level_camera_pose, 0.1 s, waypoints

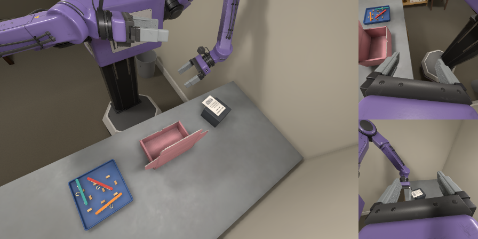R -13 284 440, 96 11 27, 30 -31 -90, 94. L 120 583 557, -72 62 -31, -27 16 95, 94. Base. Camera 777, 14 87 48, 99 -16 0
R497571360596511527530469410094 L530646389428562469473516595094 B500500500

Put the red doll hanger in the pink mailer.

R497571359596511527529469410094 L530646389428562470473515595094 B499500502
